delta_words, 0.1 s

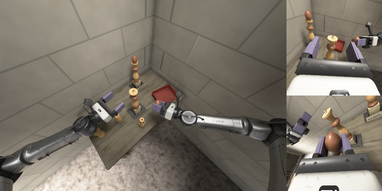R 75 491 244, -85 15 51, 51 50 70, 40. L -136 423 235, 67 -3 74, 74 0 -67, 78. Base. Head -4 58. Camera 1469, 0 85 53, 100 0 0

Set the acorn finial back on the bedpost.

R left 45 up 53 away 25 tipaway 18 ccw 2 tipright 2 close 10 L right 0
